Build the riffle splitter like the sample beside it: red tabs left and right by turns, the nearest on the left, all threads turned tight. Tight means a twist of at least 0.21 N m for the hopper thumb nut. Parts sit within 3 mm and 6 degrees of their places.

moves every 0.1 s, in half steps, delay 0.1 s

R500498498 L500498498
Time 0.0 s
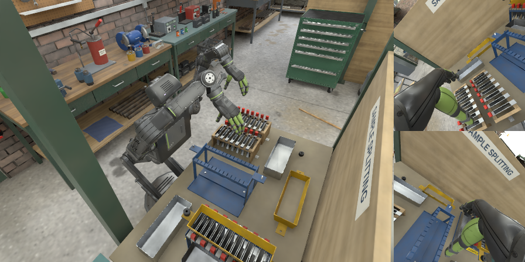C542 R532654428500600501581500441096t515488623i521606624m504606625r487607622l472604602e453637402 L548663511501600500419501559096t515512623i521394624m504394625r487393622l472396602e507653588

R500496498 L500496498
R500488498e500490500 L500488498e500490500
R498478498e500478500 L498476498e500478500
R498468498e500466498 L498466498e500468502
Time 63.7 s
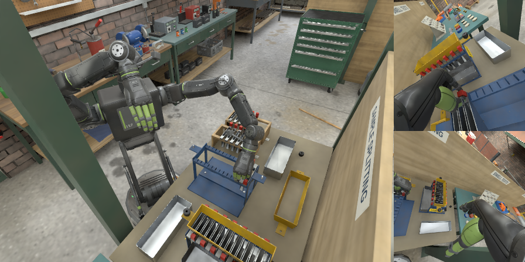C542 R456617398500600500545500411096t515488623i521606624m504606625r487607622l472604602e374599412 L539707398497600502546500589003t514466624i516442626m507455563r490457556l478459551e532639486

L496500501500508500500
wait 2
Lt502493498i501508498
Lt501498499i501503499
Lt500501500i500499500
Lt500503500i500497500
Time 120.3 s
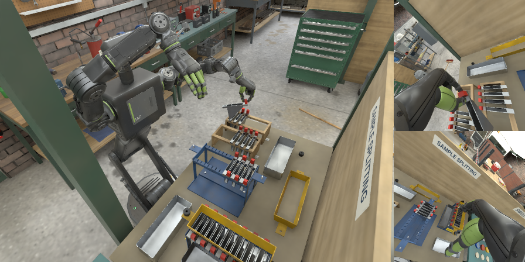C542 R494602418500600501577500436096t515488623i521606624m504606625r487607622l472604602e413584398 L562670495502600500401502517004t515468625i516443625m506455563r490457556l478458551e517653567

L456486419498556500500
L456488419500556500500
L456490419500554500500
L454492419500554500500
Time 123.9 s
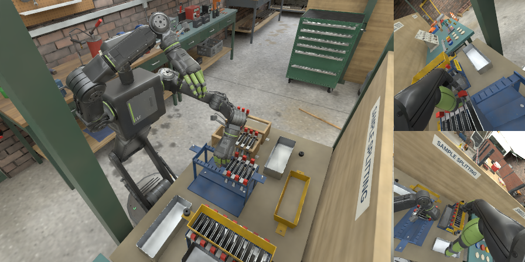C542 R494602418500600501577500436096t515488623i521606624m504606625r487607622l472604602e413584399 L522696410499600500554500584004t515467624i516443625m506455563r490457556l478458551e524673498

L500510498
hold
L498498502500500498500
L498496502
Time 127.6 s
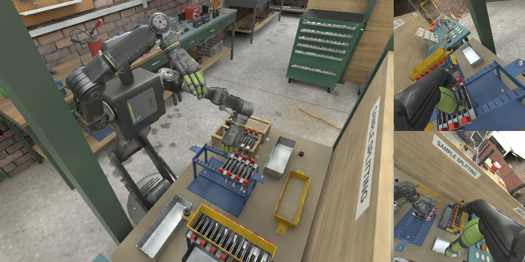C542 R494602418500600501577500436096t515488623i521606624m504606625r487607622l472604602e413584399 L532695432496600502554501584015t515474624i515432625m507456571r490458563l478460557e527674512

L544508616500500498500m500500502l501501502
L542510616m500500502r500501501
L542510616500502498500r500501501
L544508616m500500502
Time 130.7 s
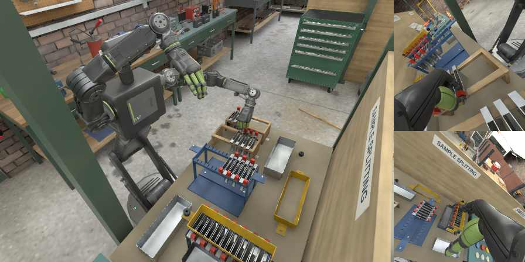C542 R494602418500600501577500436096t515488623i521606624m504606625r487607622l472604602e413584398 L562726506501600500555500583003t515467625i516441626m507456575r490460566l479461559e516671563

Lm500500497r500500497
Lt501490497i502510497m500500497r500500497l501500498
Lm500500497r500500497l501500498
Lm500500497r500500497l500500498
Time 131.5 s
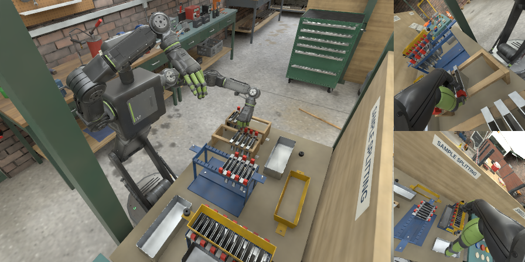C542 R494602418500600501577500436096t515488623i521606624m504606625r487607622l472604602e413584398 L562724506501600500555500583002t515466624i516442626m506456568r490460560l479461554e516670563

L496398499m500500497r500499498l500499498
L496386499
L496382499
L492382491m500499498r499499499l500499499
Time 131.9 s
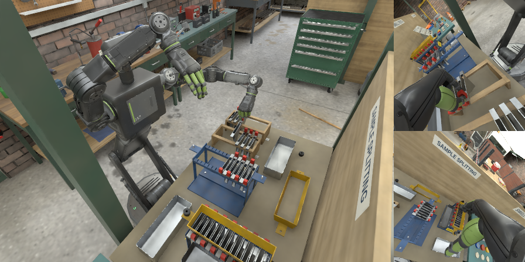C542 R494602418500600501577500436096t515488623i521606624m504606625r487607622l472604602e413584398 L562703506501600500555499583002t515466624i516441626m507456564r490459557l479460552e517664564

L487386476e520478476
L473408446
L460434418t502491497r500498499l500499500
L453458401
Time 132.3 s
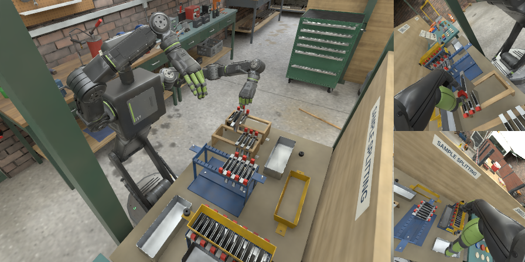C542 R494602418500600501577500436096t515488623i521606624m504606625r487607622l472604602e413584398 L559680500501600500555499583003t515466624i516441626m507455563r490458556l478459551e521660560

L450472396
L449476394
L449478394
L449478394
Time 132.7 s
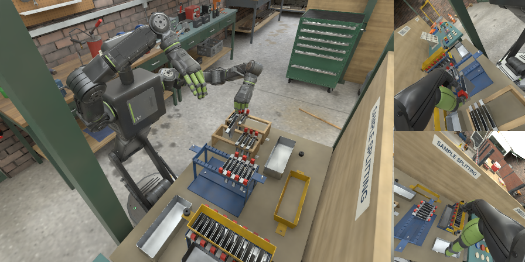C542 R494602418500600501577500436096t515488623i521606624m504606625r487607622l472604602e413584399 L549673477501600500555499583003t516466624i516441626m507455563r490457556l478458551e527662546

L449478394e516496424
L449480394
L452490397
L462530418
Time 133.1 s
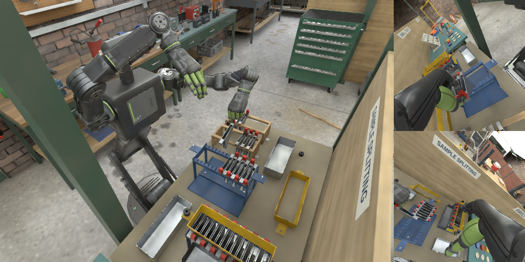C542 R494602418500600501577500436096t515488623i521606624m504606625r487607622l472604602e413584399 L539669454501600500555499583003t516466624i516441626m507455563r490457556l478458551e530662529

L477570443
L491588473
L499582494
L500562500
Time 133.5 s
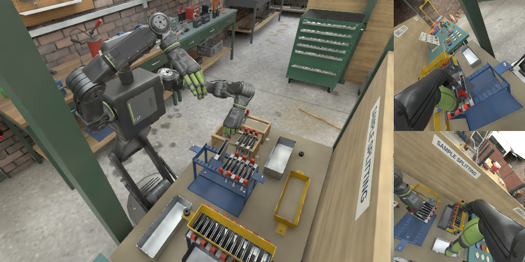C542 R494602418500600501577500436096t515488623i521606624m504606625r487607622l472604602e413584399 L534682440501600500555499583003t516466624i516441626m507455563r490457556l478458551e529668521

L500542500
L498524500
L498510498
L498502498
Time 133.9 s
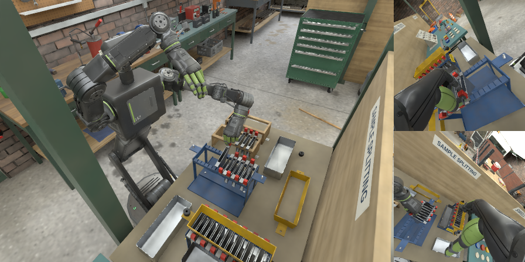C542 R494602419500600501577500436096t515488623i521606624m504606625r487607622l472604602e413584399 L534693440501600500555500583003t516466624i516441626m507455563r490457556l478458551e528673523

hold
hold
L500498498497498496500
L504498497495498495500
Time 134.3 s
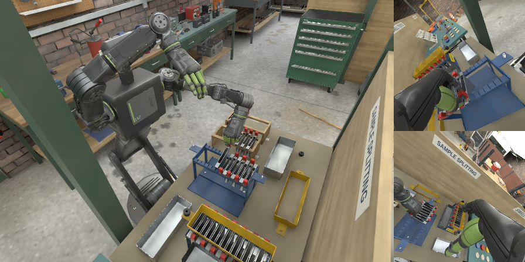C542 R494602418500600501577500436096t515488623i521606624m504606625r487607622l472604602e413584399 L534693440501600500555500583003t516466624i516441626m507455563r490457556l478458551e528673523

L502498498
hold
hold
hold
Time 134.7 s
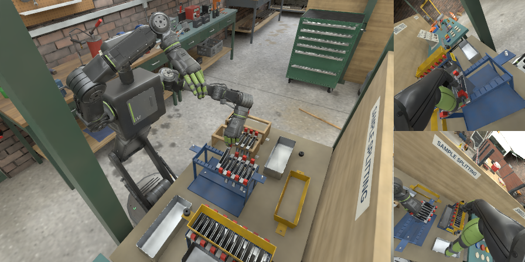C542 R494602418500600501577500436096t515488623i521606624m504606625r487607622l472604602e413584399 L535694439503600498555500584003t516466624i516441626m507455563r490457556l478458551e527674524

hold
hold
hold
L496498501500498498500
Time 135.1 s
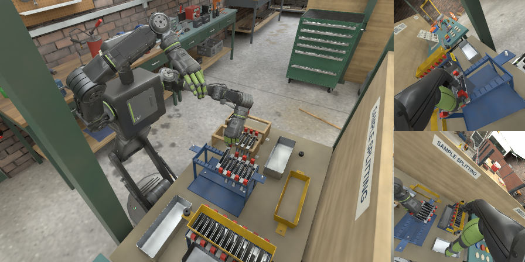C542 R494602418500600501577500436096t515488623i521606624m504606625r487607622l472604602e413584399 L535694439503600498555500584003t516466624i516441626m507455563r490457556l478458551e527674524

L496500501
L496504501498498498500
L496508499
L496510499
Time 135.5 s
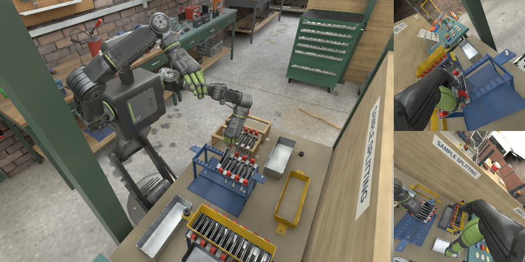C542 R494602418500600501577500436096t515488623i521606624m504606625r487607622l472604602e413584399 L535694439504600497554500584003t516466624i516441626m507455563r490457556l478458551e527674525

L498514500
L498530500
L498542500
L496536501
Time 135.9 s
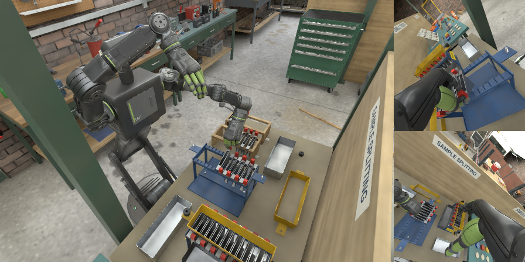C542 R494602418500600501577500436096t515488623i521606624m504606625r487607622l472604602e413584399 L535699439504600497553501585003t516466624i516442626m507455563r490457556l478458551e526676526

L496520501
L498510498
L498508498
L496504501
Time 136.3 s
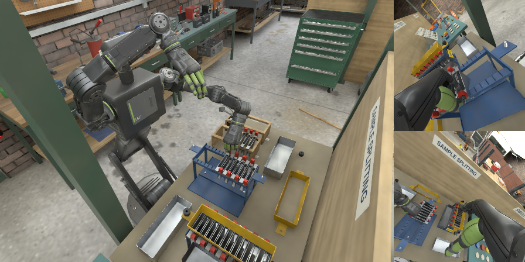C542 R494602418500600501577500436096t515488623i521606624m504606625r487607622l472604602e413584399 L535705439504600496553501585003t516467624i517443625m507455563r490457556l478458551e525679526

L496500501
hold
hold
Lt501495499i500505499
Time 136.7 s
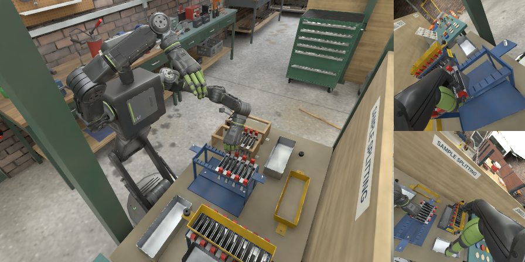C542 R494602418500600501577500436096t515488623i521606624m504606625r487607622l472604602e413584399 L535706439504600496553501585003t516467624i517443625m507455563r490457556l478458551e525679527

Lt500499500i500501500
Lt500502500i500498500
L498492498t500504500i500496500
L498470498t500507500i500491500m500500502r500501502l500501501
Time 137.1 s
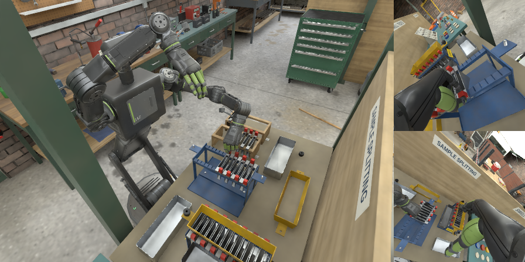C542 R494602418500600501577500436096t515488623i521606624m504606625r487607622l472604602e413584399 L535706439504600496553501585006t516469625i516441626m507455562r490457556l478458551e525679527

L499448504500496500500i499491500m500503504r500504503l500500503e512474500
L504440522500482500500t499502500i499494500m500501505r500501505l500501504
L514448540500466502500m500502508r500501504l501503504
L521470555500454502500m500500506r500500507l501502505
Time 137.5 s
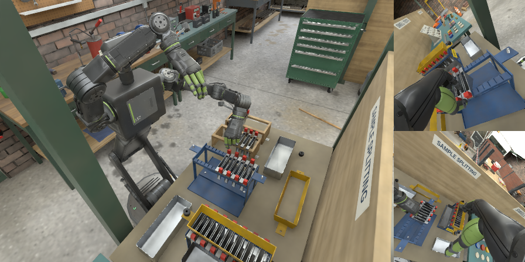C542 R494602418500600501577500436096t515488623i521606624m504606625r487607622l472604602e413584399 L536696442504600497545501589015t515474625i516433626m507457567r490459560l478459554e527675529

L524492565500448502500m500500502r500501505
L525500569500444502500m500500502r500500504
L525500569500444502500m500500502l500500502
L525500567500444500500r500500501
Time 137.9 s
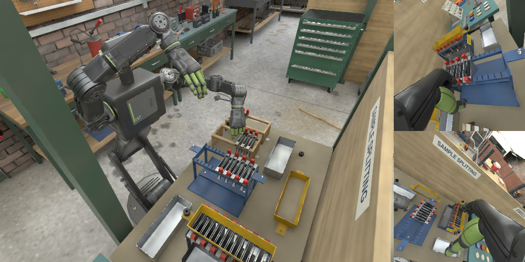C542 R494602419500600501577500436096t515488623i521606624m504606625r487607622l472604602e413584399 L542694457503600498506502600014t515474624i515432626m507457571r490460565l478461558e524672546

L524502565500444500500m499499502
L523500567500446502500
L525500569500446502500
L525500567500444502500m500500501
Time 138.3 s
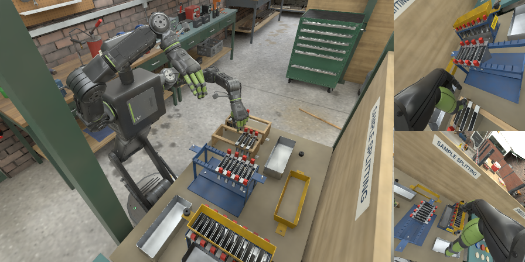C542 R494602418500600501577500436096t515488623i521606624m504606625r487607622l472604602e413584399 L548694472503600499465502594014t515474624i515432626m506457574r490460566l478461560e518665563

L525502567500444502500
L525502567500444502500
L525502567500444502500
L525502567500444500500
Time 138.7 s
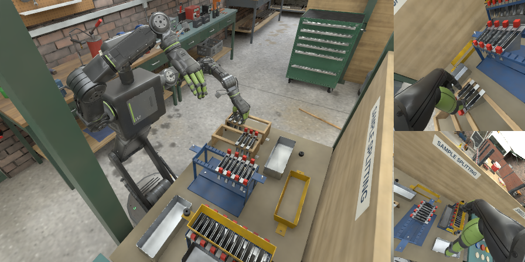C542 R494602419500600501577500436096t515488623i521606624m504606625r487607622l472604602e413584399 L554695487501600500429501571014t515474624i515432626m506457574r490460566l478461560e511654575

L525502569500444500500
L525502569500444500500
L525504567500444500500
L525506567500444500500
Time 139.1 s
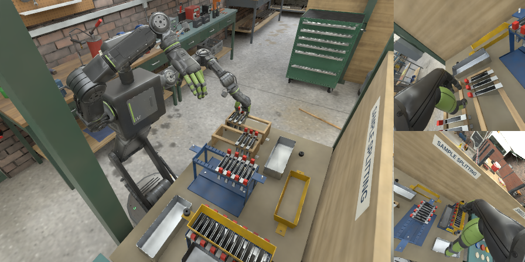C542 R494602418500600501577500436096t515488623i521606624m504606625r487607622l472604602e413584399 L560697502501600499406501535014t515474624i515432626m506457574r490460566l478461560e506643580

L525504567500444500500
L525504569500444500500
L525506569502444500500
L525506567502444500500
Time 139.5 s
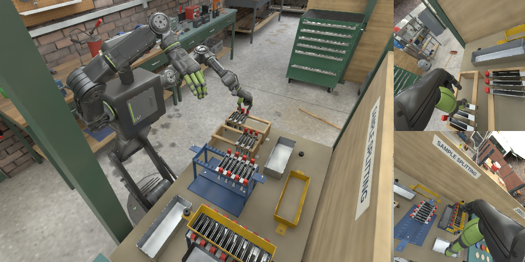C542 R494602418500600501577500436096t515488623i521606624m504606625r487607622l472604602e413584399 L567698517501600499400501493014t515474624i515432626m506457574r490460566l478461560e503639582

L525504567500444500500
L525504567500444500500
L525504567500444500500
L525504567502444500500
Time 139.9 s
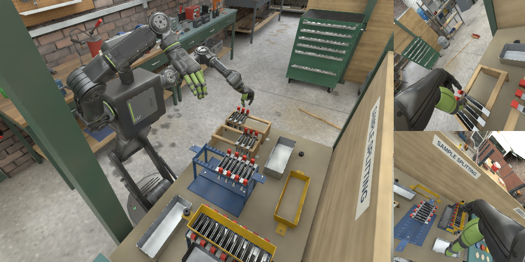C542 R494602418500600501577500436096t515488623i521606624m504606625r487607622l472604602e413584398 L573700532501600499412500452014t515474624i515432626m506457574r490460566l478461560e504640581

L523510567502446500500
L522536561500450500500
L518564552500456500500
L510580531502474500500
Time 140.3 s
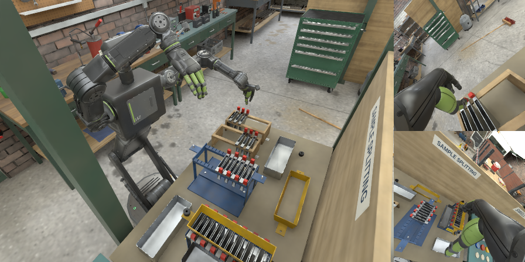C542 R494602418500600501577500436096t515488623i521606624m504606625r487607622l472604602e413584398 L578706546501600498438499421014t515474624i515432626m506457574r490460566l478461560e507646580

L502582512502490500500
L498568502
L496546499
L496526499
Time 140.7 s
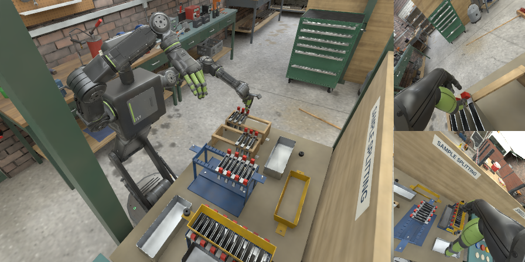C542 R494602418500600501577500436096t515488623i521606624m504606625r487607622l472604602e413584398 L580723549500600499445499416014t515474624i515432626m506457574r490460566l478461560e509654577

L498512498
hold
hold
hold
hold
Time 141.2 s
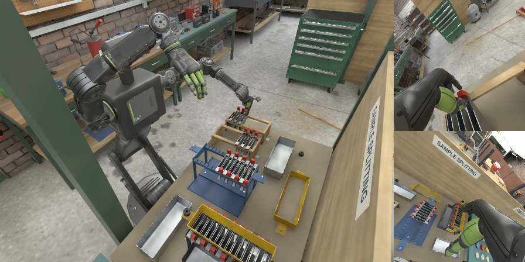C542 R494602418500600501577500436096t515488623i521606624m504606625r487607622l472604602e413584398 L580726548501600499445500417014t515474624i515432626m506457574r490460566l478461560e509656576

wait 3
Lt500495500i500506500
hold
Lt500495500i500506500
Lt500495500i500506500
Lt500495500i501506500
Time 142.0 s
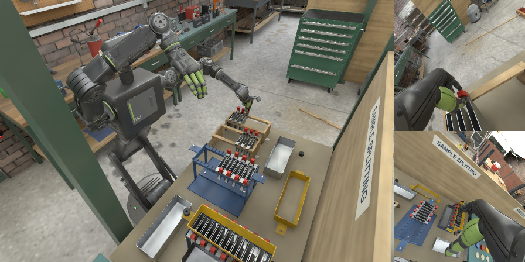C542 R494602418500600501577500436096t515488623i521606624m504606625r487607622l472604602e413584398 L580726548501600499445500417007t515469625i516438626m506457574r490460566l478461560e509656576

Lt500495500i501506500
Lt500498499i500504499
Lt501494498i501508497m500500498r500500499l501500499
Lt501489496i502511495m500500497r500500497l501500497
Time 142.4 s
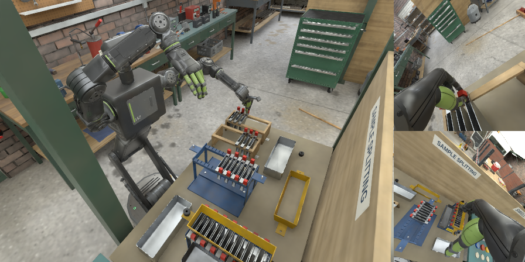C542 R494602418500600501577500436096t515488623i521606624m504606625r487607622l472604602e413584398 L580726548501600499445500417003t515467625i516441626m506457574r490460566l478461560e509656576

Li502510496
Lt501488497i502510497m500500497r500500497
Li501511497m500500497r500500497l501499497
Lm500500497
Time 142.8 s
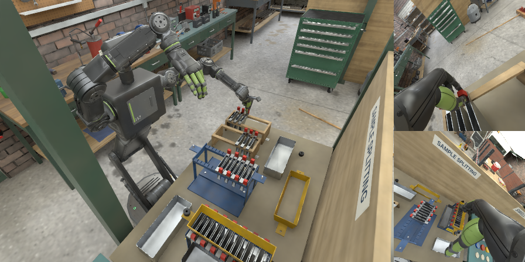C542 R494602418500600501577500436096t515488623i521606624m504606625r487607622l472604602e413584398 L580726548501600499445500417002t515466624i516442626m506456571r490460563l479461557e509656576

Lm500500497r500500497
Lm500500497r500500497l500500498
L498482498
L498456498m500500497r500499497l500500498
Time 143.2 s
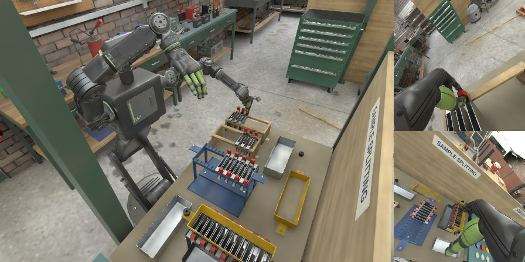C542 R494602418500600501577500436096t515488623i521606624m504606625r487607622l472604602e413584398 L580726548500600499445500417002t515466625i516442626m506456567r490460559l479460554e509656576

L498426500
L496402501m500500497l500499499
L496386499
L498378498m500499498r499499499l500499499
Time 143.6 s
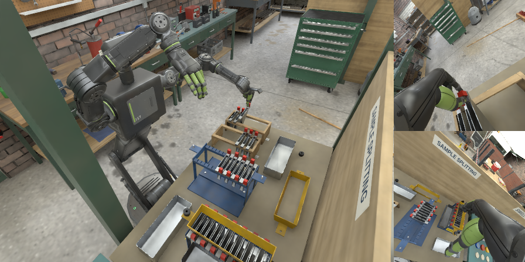C542 R494602418500600501577500436096t515488623i521606624m504606625r487607622l472604602e413584398 L580709548501600500445500417003t515467625i516443626m506456564r491459557l479460552e508650578

L495376493500504500500
L489378484500512500500
L477400464500526500500r500498499l500499499
L464432438500542500500
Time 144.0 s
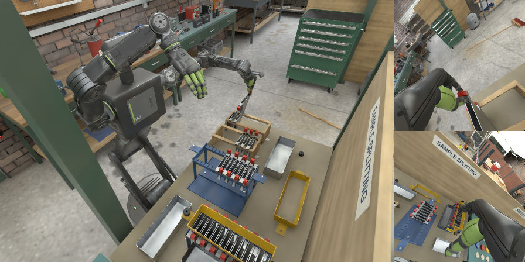C542 R494602418500600501577500436096t515488623i521606624m504606625r487607622l472604602e413584398 L578683546501600500439500420003t515467625i516443626m506455563r490458556l478459551e507646579

L457458423500552500500
L456474419500556500500
L456482419498556502500
L456484419498556502500
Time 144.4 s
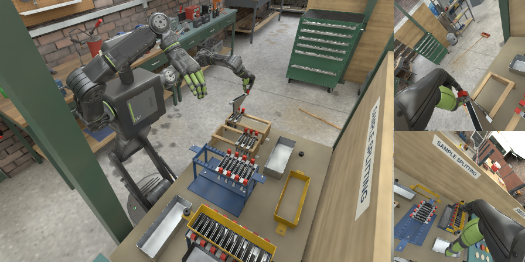C542 R494602418500600501577500436096t515488623i521606624m504606625r487607622l472604602e413584398 L569675529501600500413501450003t515467625i516443626m506455563r490457556l478458550e507644580

L456484419498556500500
L454482419498556500500
L454480419498556500500
L456482419500556500500e526526475
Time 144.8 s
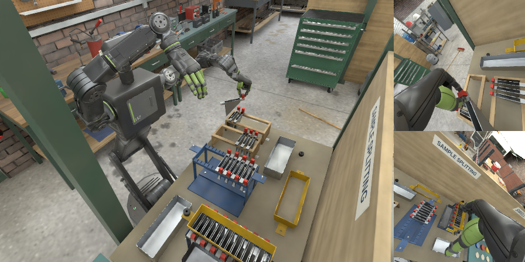C542 R494602418500600501577500436096t515488623i521606624m504606625r487607622l472604602e413584399 L560671512501600500400501490003t515467625i516443626m506455563r490457556l478458550e508647578

L456484419500554500500
L456484419498554500500
L454486419498556500500
L455488421500556500500
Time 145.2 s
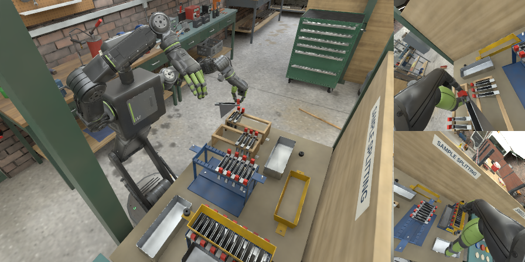C542 R494602418500600501577500436096t515488623i521606624m504606625r487607622l472604602e413584399 L551668494501600499405501532003t515467625i516443626m506455563r490457556l478458550e515654571

L454490419500556502500
L456490419500554502500
L456490419498554500500
L455492421498556500500
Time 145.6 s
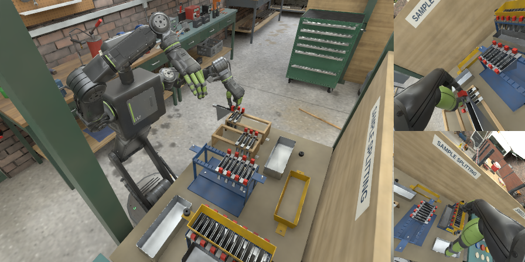C542 R494602418500600501577500436096t515488623i521606624m504606625r487607622l472604602e413584399 L542667476501600500427501568003t515467625i516443626m506455563r490457556l478458550e522661558

L455494421500556500500
L455496421500554500500
L454496419498554500500
L454496419498556500500
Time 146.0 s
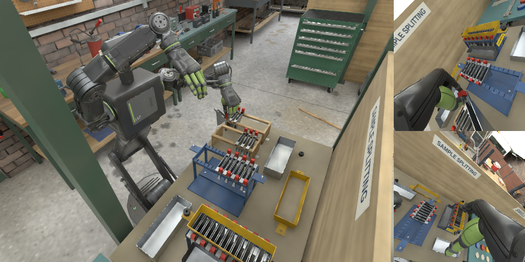C542 R494602418500600501577500436096t515488623i521606624m504606625r487607622l472604602e413584399 L532666458501600500462501592003t515467625i516443626m506455563r490457556l478458550e527665542

L455498421500556500500
L455496421500554500500t502488496i501509497
L455496421500554500500
L455498421500556500500
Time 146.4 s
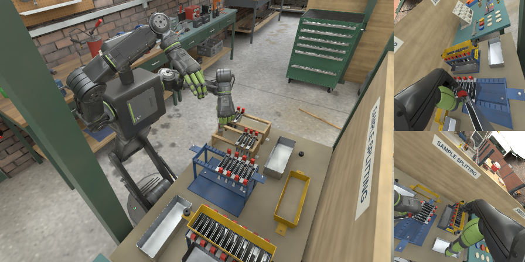C542 R494602418500600501577500436096t515488623i521606624m504606625r487607622l472604602e413584399 L523666440500600499504501600003t515467625i516443626m506455563r490457556l478458550e530666524

L455500421500556500500
L455502421500554500500
L462528430498546500500
L474570448498534498500
